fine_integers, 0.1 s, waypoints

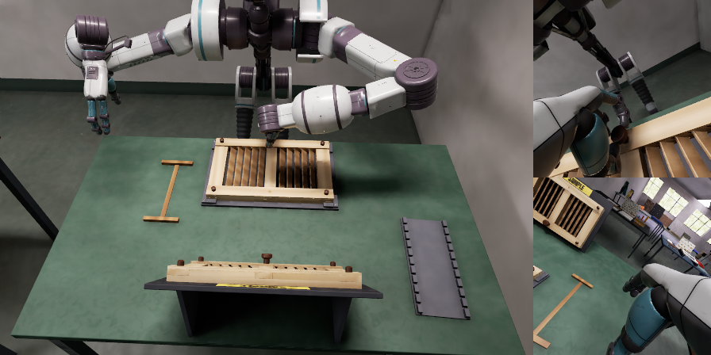R 501 -459 279, 0 0 -100, 100 0 0, 119, tips 21 -14 152, 30 130 154, 6 130 155. L 368 52 54, -4 -1 -100, 98 18 -4, 5, tips 9 -39 134, 41 -75 136, 9 -56 86. Base. Camera 1401 79 1055, -64 -3 -76, -4 100 0
50131,-45885,27913,22187,22173,-31,11900,2134,-1353,15193,2992,12961,15359,578,13028,15450,36822,5238,5392,-19889,-23924,493,547,873,-3942,13367,4114,-7505,13565,880,-5554,8644,0,0,0

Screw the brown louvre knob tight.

50167,-45868,27937,22209,22213,6,11900,2126,-1344,15195,2996,12954,15362,572,13021,15453,36771,5172,5251,-19963,-23856,438,1090,874,-3490,13365,4098,-7976,13559,881,-5555,8657,-8,-3,3
